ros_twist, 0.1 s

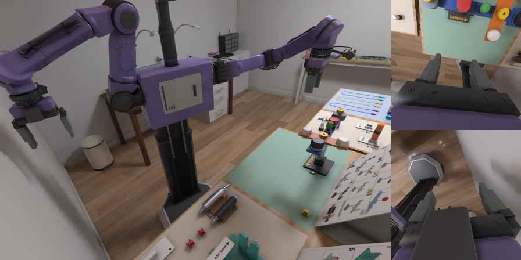R 204 -487 397, 0 0 -100, 0 -100 0, 94. L 419 463 380, -2 2 -100, 25 -97 -3, 60. Base. Camera 850 -295 682, -77 36 -53, 48 87 -10

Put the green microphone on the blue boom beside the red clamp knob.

finished: true
